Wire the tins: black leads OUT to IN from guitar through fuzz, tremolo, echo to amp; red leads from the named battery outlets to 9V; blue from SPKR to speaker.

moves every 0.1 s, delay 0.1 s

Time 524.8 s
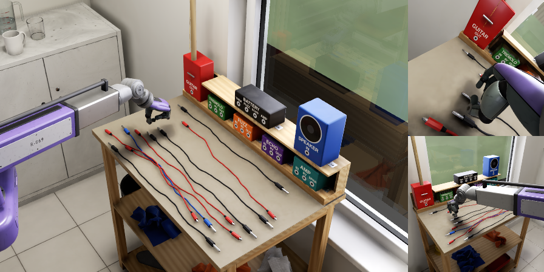C538 R459793656497600503580501560005t518531604i518565605m506536587r492531578l482532570e423739614

R555500505
R549502505
R539505505
R524509505
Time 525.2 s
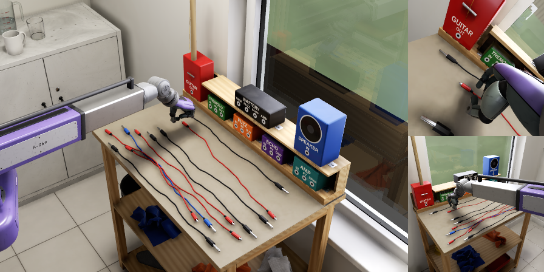C538 R480793659497600503580501559005t518531604i518565605m506536587r492531578l482532570e443739618

R510513506
R501511505
hold
hold
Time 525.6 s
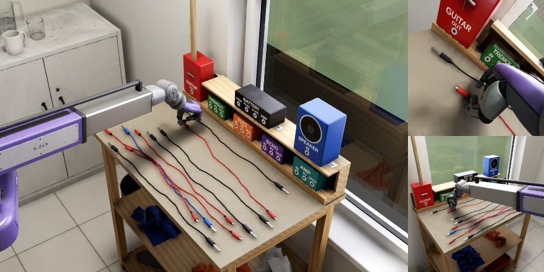C538 R485798661497600503580500559005t518531604i518565605m506536587r492531578l482532570e449744621

hold
R499499499
hold
R499499499
R499499499
hold
R499499499
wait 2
R498501501500501499500
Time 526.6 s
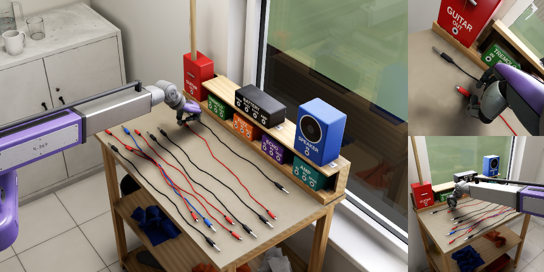C538 R484799661497600503580500559005t518531604i518565605m506536587r492531578l482532570e449744621

R496504502
R495507504
R495509504500501500500
R497510503
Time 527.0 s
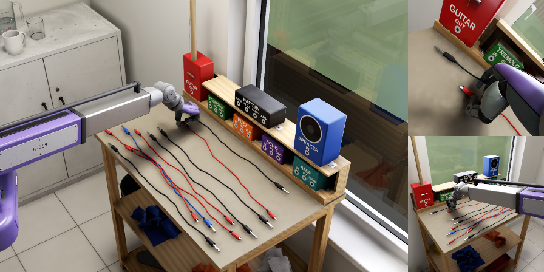C538 R483801663498600503581500559005t518531604i518565605m506536587r492531578l482532570e447746622

R498510501
R499509500
R499508499
hold
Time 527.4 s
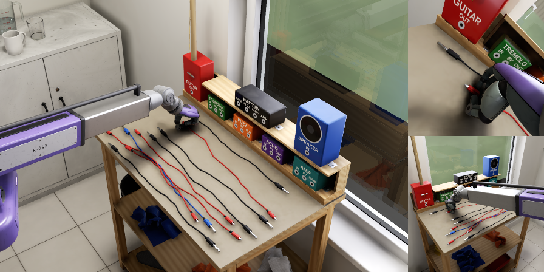C538 R482806663498600503581500558005t518531604i518564605m506536587r492531578l482532570e447750624

hold
Rt500502500i500499501
Rt500505500i500496500
hold
Ri500496500
Rt500502500i501496500
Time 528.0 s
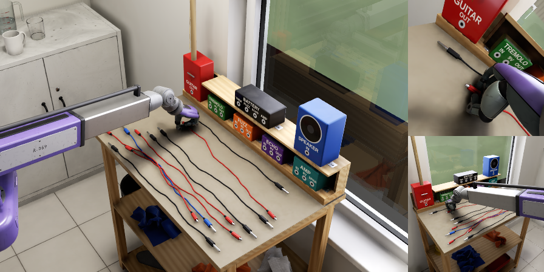C538 R482806663498600503582500558000t518534604i519561604m506536587r492531578l482532570e447751624

Ri501496500
Rt500498500i500500501
Rt500501499i500499499m500499498r500499497l501500498
Ri500498499m500498496r500499496l502499496
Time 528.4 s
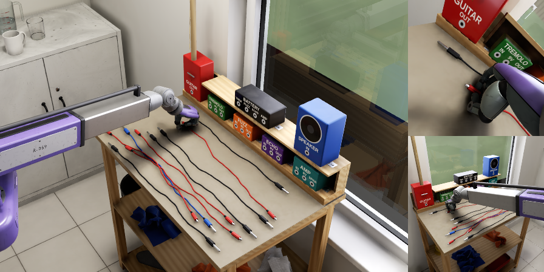C538 R482806663498600503582500558000t518535604i519559604m506536587r492531578l482532570e447751624

Rt500504499i500497499m500498496r500499496
Rm500498496r500499496l502499496
Rt500503499i500496499m500498496r500499496l501499496
Rm500498496r500499496l501499496
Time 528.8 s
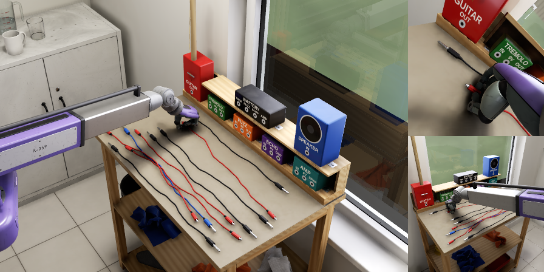C538 R482806663498600503582500558000t518536603i519558603m506534583r492530575l483531566e447751624

Rm500499496r500499496l501500497
Rm500499496r500499496l501500498
Rm500499496r500499496l500501498
hold
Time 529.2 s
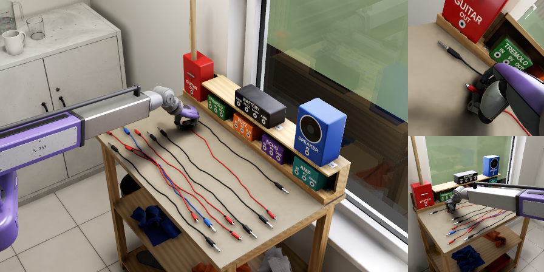C538 R482806663498600503582500558000t518537603i519558603m506532578r492529571l484530562e447751624

Rm500500497r500500497l500501499
R500500499t501508495i502491495m500501499l500500501
R500498499t502517490i504484489r500501498
R500495499t503523484i505478482m500501499r500501498l501500500
R500491499m500500497r500500497l501500499
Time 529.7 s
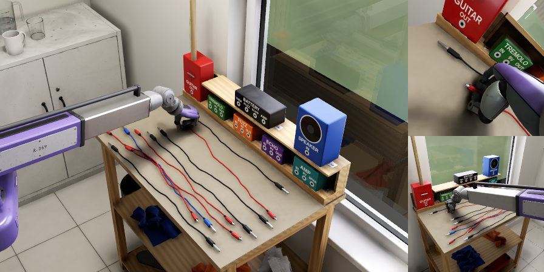C538 R482806663498600503582500558000t518537603i519558603m507532575r492529568l483531560e447751624

R501486497t504524482i505479482r500500496l501500498
R502481493t504525481i505480483m500500497
R499477490r499500497
R493476486
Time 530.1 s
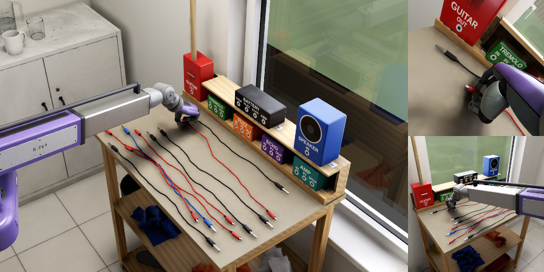C538 R483801662498600503582500558000t517537604i520556603m507533572r492529565l483531558e447747623

R482476482
R472475477
R465474474500501500500
R462475472
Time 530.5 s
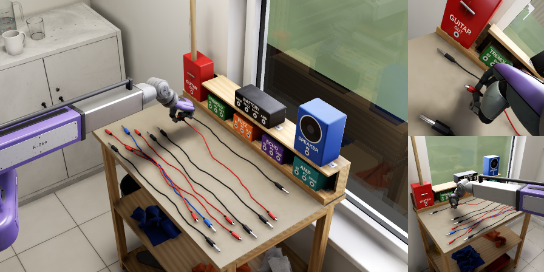C538 R477792656498600503582499558000t517538604i519556603m507533571r492529565l483531557e441739616

R461481471
R462489472499501500500
R462503473
R463517474500501501500
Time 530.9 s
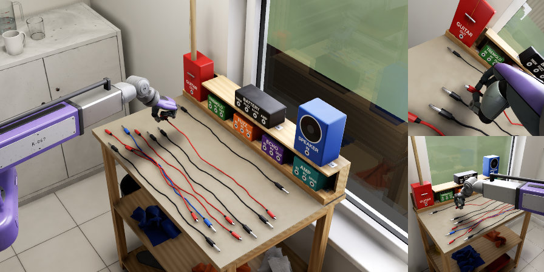C538 R461784645499600503582499557000t517538604i519556603m507533571r492529565l483531557e425732604

R467526476500501501500
R473527480
R481527486500501500500
R490526492t505524479i505480483m500500499
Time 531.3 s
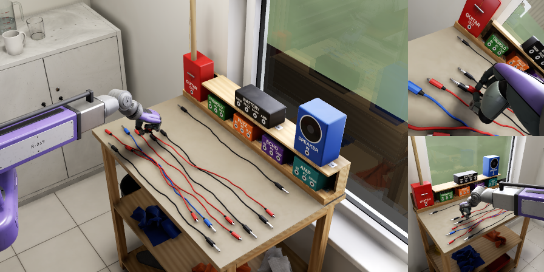C538 R448793635498600503583500556000t517538604i519556603m507533571r492529565l483531557e413739595

R496523496
R500517497
R502512497
R502509497
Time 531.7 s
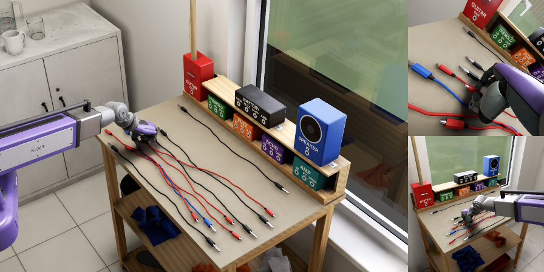C538 R445803633499600503583500555000t517538604i519556603m507533570r492529565l483531557e410747593

R501506497
hold
Rt504524480i506478481
hold
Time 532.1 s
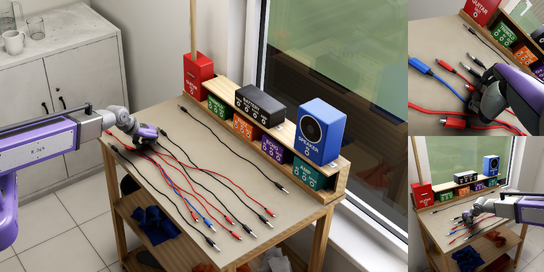C538 R446806632499600503583500555000t518538604i519556603m507533570r492529565l483531557e411749593

hold
R500499499
hold
hold
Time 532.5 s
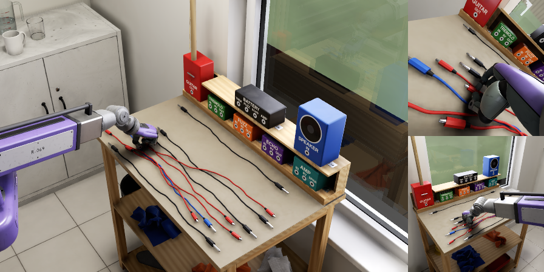C538 R446806632498600503583500555000t518538604i519556603m507533570r492529565l483531557e411749593

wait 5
Rt504524481i506479482l500501500
Rt502517489i503485489m500500504r500500502l500500502
Rt501505497i501498498m500501506r500499506l500500505
Rt500495501i499507502m500503514r500502508l500500508
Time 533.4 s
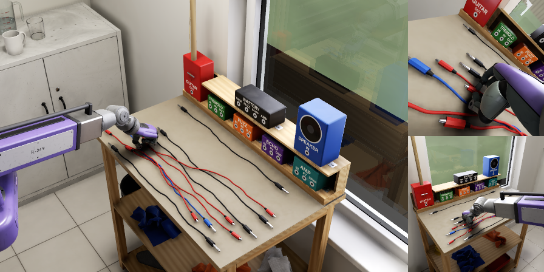C538 R446805632498600503583500555000t517538604i520556603m507533572r492529566l482531558e411749593

Rt500493501i498508502m500503512r500502507l500502511
Rt500493501i498508502m500503510r500501505
Rt500496499i498507502m500501503r499500504l500501506
Rm499501502r499501503l500501502
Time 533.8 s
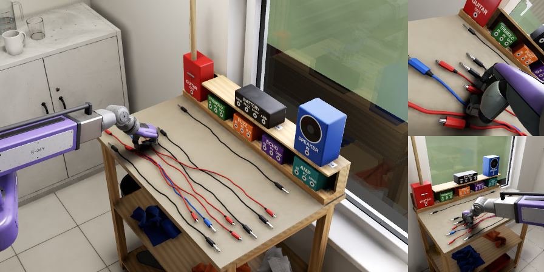C538 R446805632499600503583500555003t517531605i518563604m507536585r492530575l482532568e411749593

Rl500500502
Ri499504502r500501501
R500500499t500501500m500500501
R500497499
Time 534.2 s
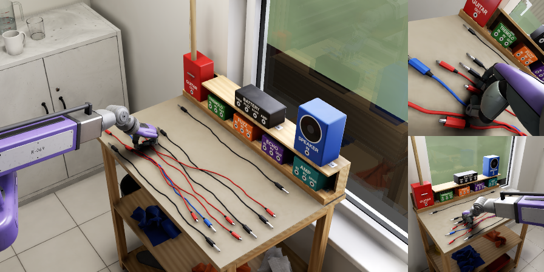C538 R446805632499600503583499555005t517530604i518564604m506536586r491531578l481532570e411749593

R500494499
R500490499i499501501
R500487499i500498499
R503482497
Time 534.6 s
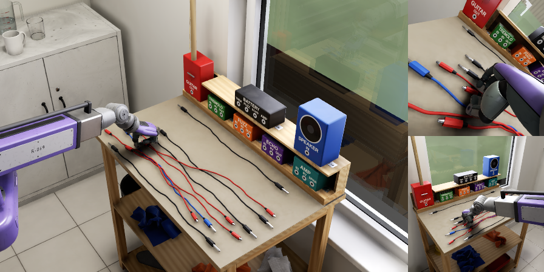C538 R446803632498600503583500555006t517531604i517567606m506536587r491531578l481532571e411747593

R507480493
R517485484
R527493476499501501500i500499500
R537497468
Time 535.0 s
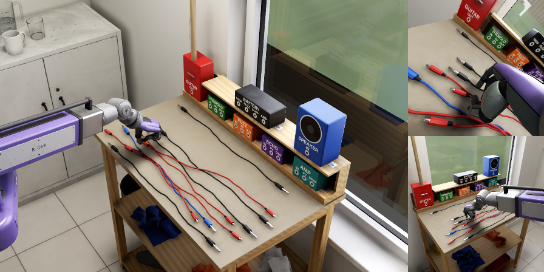C538 R451796628498600503584500555005t517531604i518566605m506536587r491531578l481532571e413742590

R541498465499501501500t500499500
R542498463
R542498463499501501500
R542498462
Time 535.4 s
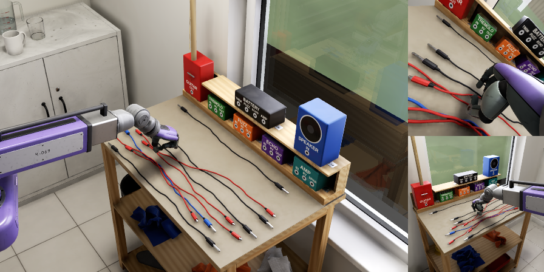C538 R467796614497600502584502554005t517531604i518565605m506536587r491531578l481532571e427741580

R543498462499502501500
R542498463
R542498463
R543498463499501500500
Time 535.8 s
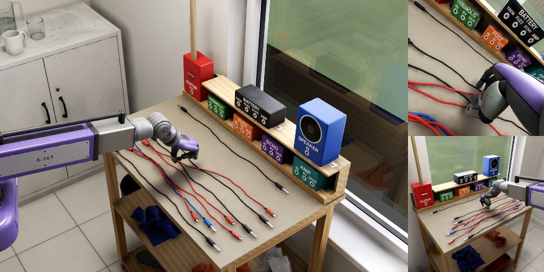C538 R485796600495600501585504553005t517530604i518565605m506536587r491531578l481532571e443740569

R542498463499501501500
R542498462499501501500
R542498462
R542498463499502500500
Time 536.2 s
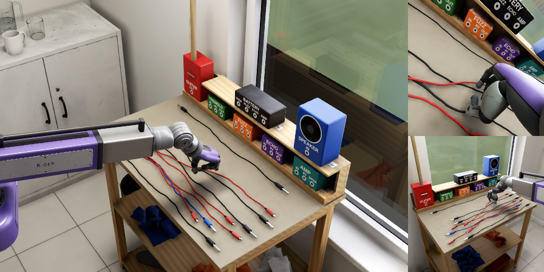C538 R502795585493600500585506552005t517530604i518565605m506536587r491531578l481532571e459740558

R542498463499502501500
R542498463
R542498463499501501500
R541498464
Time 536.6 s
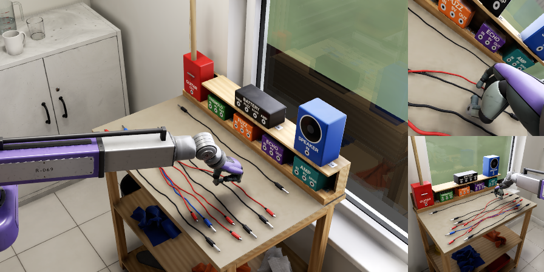C538 R520795570492600500586507550005t517530604i518565605m506536587r491531578l481532571e476739547

R542498463499501500500
R541498463499501500500
R541498463499501501500
R541498464
